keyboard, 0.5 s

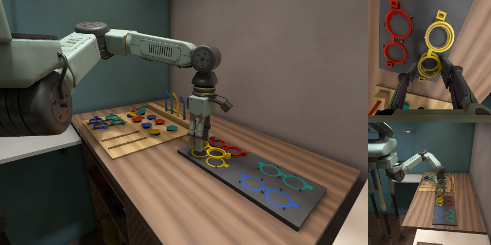R 60 277 539, 0 100 0, -54 0 -84, 55. Base. Camera 1135, 1 37 93, 100 -3 0

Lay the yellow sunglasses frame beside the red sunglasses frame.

> f21 x6
